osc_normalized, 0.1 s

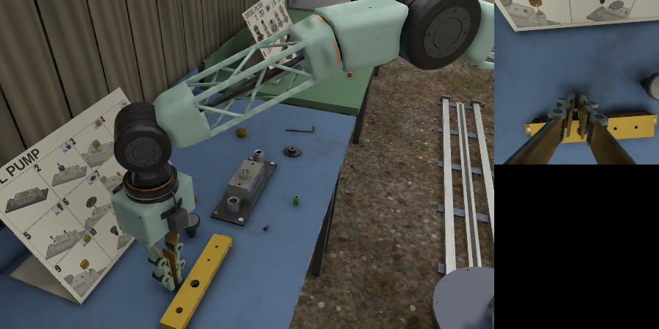R 912 620 33, 0 0 -100, -23 -97 0, 8. Camera 581 1038 700, 28 -75 -60, -94 -35 -1

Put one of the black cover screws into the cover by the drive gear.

[0.004, -0.012, 0.049, -0.021, -0.023, -0.028, 1.00]
